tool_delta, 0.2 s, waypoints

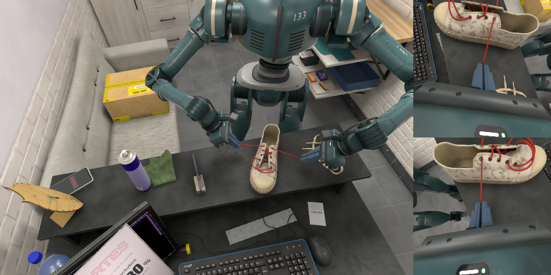R 37 730 535, 56 83 -6, -10 -1 -100, 2. L 259 734 465, -61 77 19, 28 -1 96, 2. Base. Camera 785, -7 79 61, 100 9 0

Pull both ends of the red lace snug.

R495499497499500501498 L495500496500500500498 B500500500
